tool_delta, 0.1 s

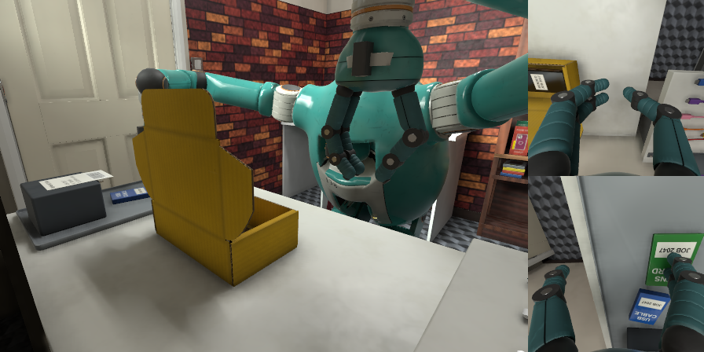R -289 222 758, -7 100 6, 70 9 -70, 126, tips 0 -76 144, 12 78 145, -12 77 145. L 122 93 331, 0 100 -1, 72 -1 -70, 19, tips 0 19 145, 12 -18 146, -12 -18 147. Base. Camera 252, 0 30 96, 100 2 0

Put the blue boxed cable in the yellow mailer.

R500474504503501500500t500500500i500492503m500493503 L499500500500500500499t500500500i500500500m500500500 B500500500
